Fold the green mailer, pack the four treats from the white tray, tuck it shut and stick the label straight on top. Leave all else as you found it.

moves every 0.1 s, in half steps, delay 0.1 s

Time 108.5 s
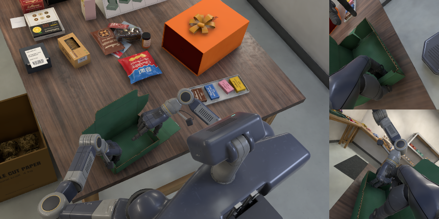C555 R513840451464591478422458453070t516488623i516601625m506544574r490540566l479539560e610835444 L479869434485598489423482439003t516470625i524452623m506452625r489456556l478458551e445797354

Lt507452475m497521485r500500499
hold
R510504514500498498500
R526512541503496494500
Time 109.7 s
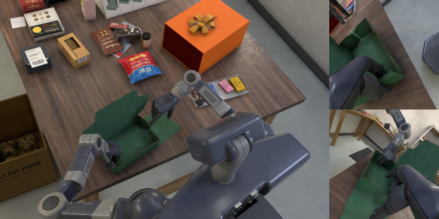C555 R531849480480597485423475441070t515488623i516601625m506544574r490540566l479539560e613824457 L479869434485598489423482439003t517470625i525452623m506452625r490456556l478458551e445797354

hold
hold
hold
Lt508452475
hold
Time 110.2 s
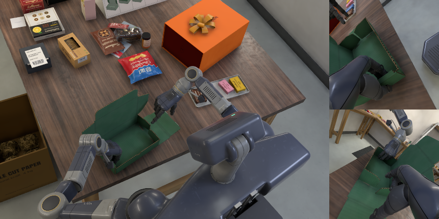C555 R532850482481597485423476441070t515488623i516601625m506544574r490540566l479539560e614823458 L479869434485598489423482439003t517470625i525452623m506452625r490456556l478458551e445797354

R502498498
hold
Li494514492m497522485
hold
R500500498
hold
Rt511507502i500506498m500500504
Rt542533499i503522490m499505525r500498510l500500502
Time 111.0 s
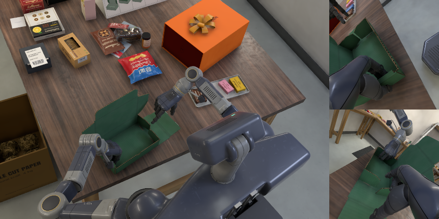C555 R532850482481597485423476441069t517489624i516602625m506543575r490540566l479539560e614823458 L479869434485598489423482440003t517470625i524452623m506452625r490456556l478458551e445797354

Rt559563483i507532482m497543550r497519544l498504524
Rt544584463i509532478m492596532r493568551l490532544
Rt501585453i508521483m496598502r493600520l485571531
Rt480557466m504565477r496580491l485574504
